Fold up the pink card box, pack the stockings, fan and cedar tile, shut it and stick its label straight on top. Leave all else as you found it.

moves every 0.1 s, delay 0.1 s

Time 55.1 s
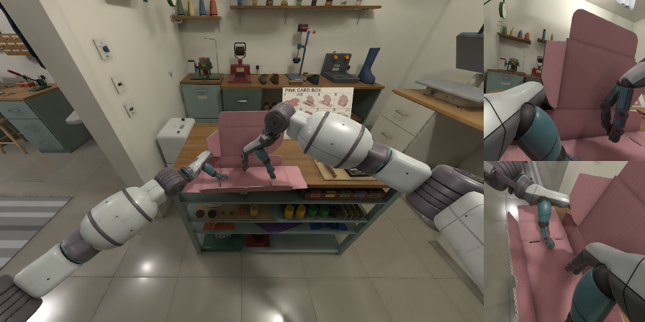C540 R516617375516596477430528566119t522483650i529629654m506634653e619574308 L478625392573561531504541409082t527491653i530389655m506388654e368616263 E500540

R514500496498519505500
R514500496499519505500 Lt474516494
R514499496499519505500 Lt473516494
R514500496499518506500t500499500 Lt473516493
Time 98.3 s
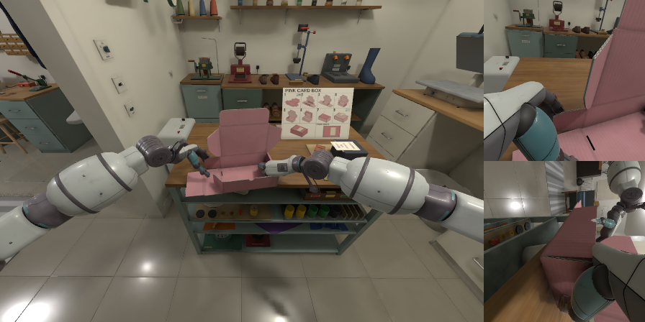C540 R531629393489560579401499487004t518546652i530569654m506572651e645578281 L460623388557582502511495401077t522491653i530393655m506393655e357591273 E500540

L512504486501495500500
L513504487501495500500
L513504488501495501500e501506496
L513504489501496501500e501505497
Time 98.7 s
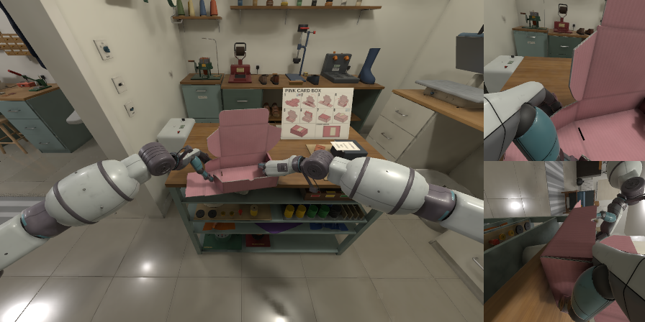C540 R531629393489560579401499487004t517546652i530569654m506572651e645578281 L464623382557582508518497402078t522491653i529392654m506393655e357594270 E500540

L509503494501498500500i501502500
Li501503500
hold
hold
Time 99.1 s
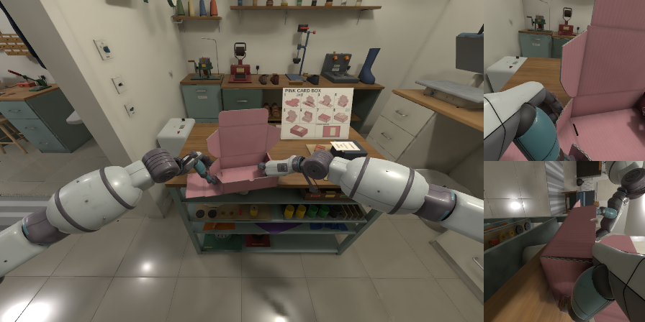C540 R531629393489560579401499487004t517546652i530569654m506572651e645578281 L467624378557582512522499402078t522491653i530392654m506393655e357596269 E500540

L509503499500499501500i501503501
L517505496500497501500
L523506496
L524506500500499501500i500503500
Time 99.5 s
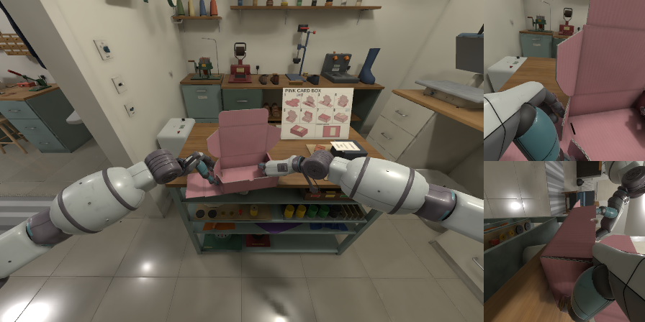C540 R531629393489560579401499487004t517546652i530569654m506572651e645578281 L470624377556582513524499403078t521491653i530393655m506393655e359598270 E500540

L526505503501500501500
L525505505
L524505505501500501500t501500500e515509512
L524505505501500501500i500499500e515508512
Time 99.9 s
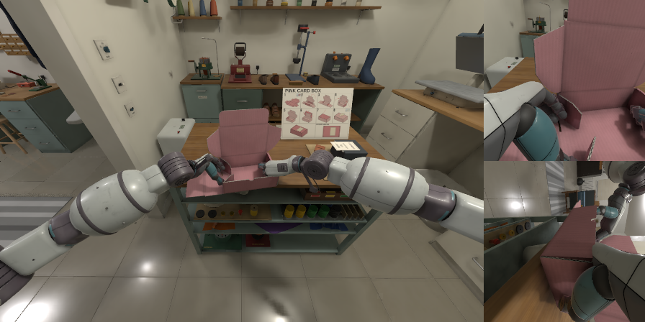C540 R531629393489560579401499487004t517546652i530569654m506572651e645578281 L478625377555582515525501403075t521490653i530396655m506393655e365603274 E500540

L523504505501500500500i500498500e515508511
L521503506501500500500t501501500
L514503505t501502500i500498500
L505503503
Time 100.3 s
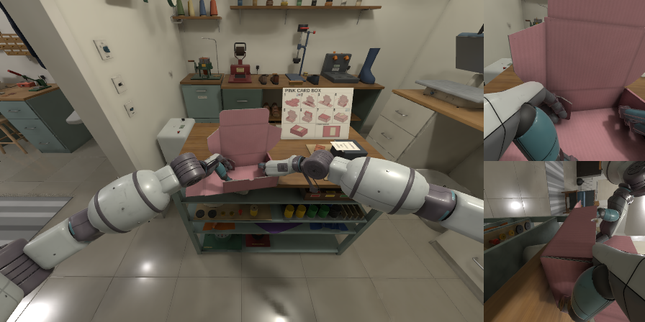C540 R531629393489560579401499487004t518546652i530569654m506572651e645578281 L487626379555582516525502403075t521490653i530395655m506394655e371606279 E500540

L489502501
L476500499499500500500
L467499498498502500500
L465498496498504499500t500499500m500502500e469477481
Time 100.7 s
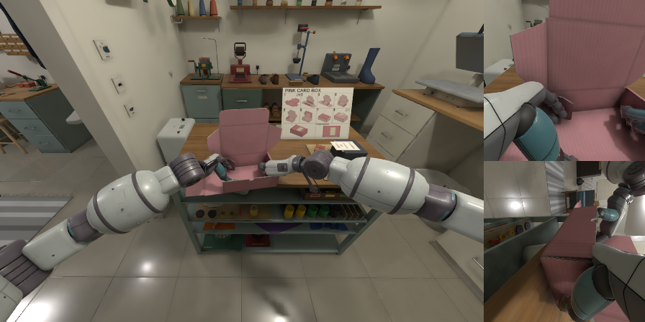C540 R531629393489560579401499487004t517546652i530569654m506572651e645578281 L482625378555582516525502403076t522491653i530394655m506393655e366603275 E500540

L463497494498507498500t500495500i500504500m500506500
L461497489499508497500t500491500i500507500m500509500
L461498479501501493500t499489500i500510500m500506500
L465499468502492489500t499496500i500504500m500505500
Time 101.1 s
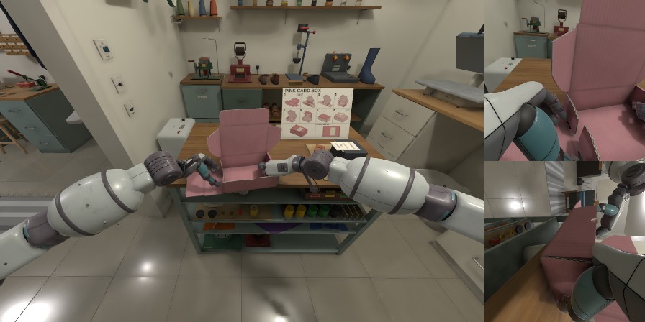C540 R531629393489560579401499487004t518546652i530569654m506572651e645578281 L468624374557581510517500401067t522486653i530398655m506399655e355595267 E500540

L470500462503487487500t500497500i500505500m500505500
L474500462503486487500t500502500i500501500m500501500e472482445
L481505463503487488500t501489499i500509499m500504499e475476454
L488509464503488490500t500499500i500502500m500501500e482480462
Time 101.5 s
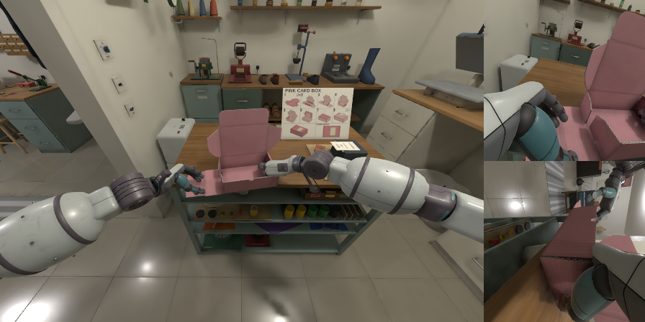C540 R531629393489560579401499487004t517546652i530569654m506572651e645578281 L455622360567570523531501405056t521481653i530404655m506405655e343589245 E500540

L494513463503490491500t500499500i500501500
L498515463503490492500i500497500
L502518462502491493500
L503524466502492494500e503516468
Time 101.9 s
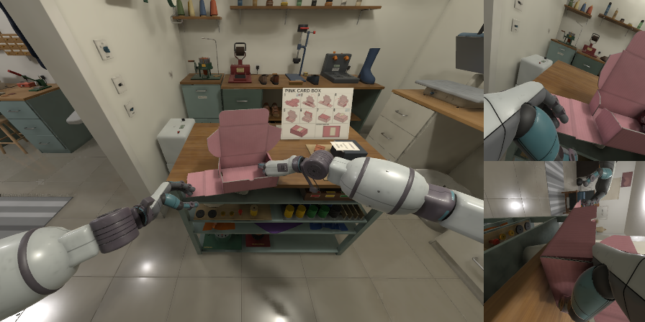C540 R531629393489560579401499487004t517546652i530569654m506572651e645578281 L451626345571560537545501411051t521478653i530407655m506406655e337585229 E500540

L502538478502494495500e508524472
L501544495501496497500e513530481
L500534516e513527497
L498518531e510518512
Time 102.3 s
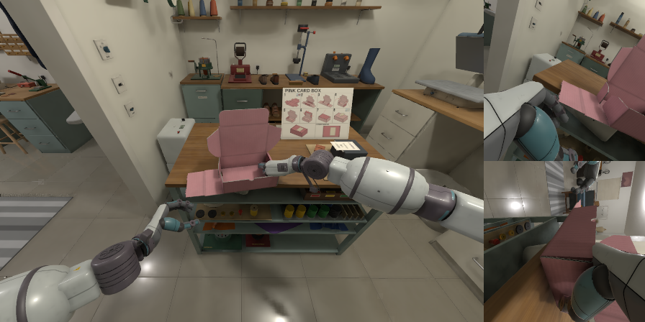C540 R531629393489560579401499487004t517546652i530569654m506572651e645578281 L452638335571554545553500415051t521478653i530406655m506406655e340593218 E500540

L496508537e507511519
L496504533e505507518
L498502519e504504511
L500501507e501501504
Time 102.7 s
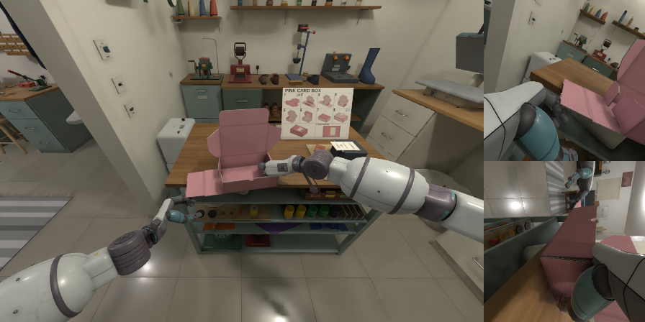C540 R531629393489560579401499487004t517546652i530569654m506572651e645578281 L450642347572554545553500415051t521478653i530406655m506406655e343599224 E500540

L501501502
hold
L501496502501501501500
L502482503503504505500
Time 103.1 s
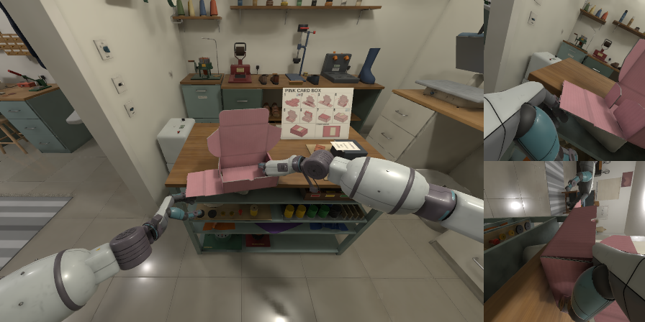C540 R531629393489560579401499487004t517546652i530569654m506572651e645578281 L450642349571554545553500415051t521478653i530406655m506406655e343599225 E500540

L503471504505508509500
L504471506505511512500
L505477506505513513500e489470517
L506481508505513513500e491473518
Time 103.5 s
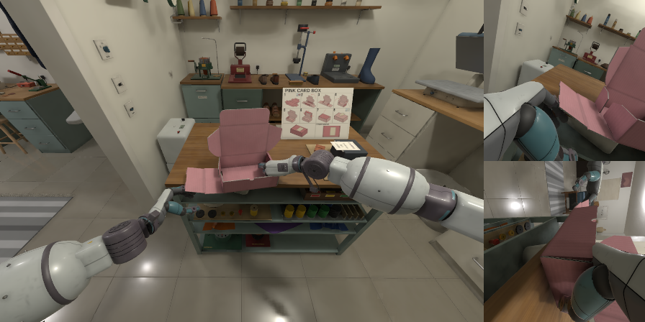C540 R531629393489560579401499487004t518546652i530569654m506572651e645578281 L451633349569559542545510411052t521478653i530406655m506406655e340592228 E500540

L507484509505513513500
L508487511505513513500
L507487512505513513500i500501500
L507488512505513513500
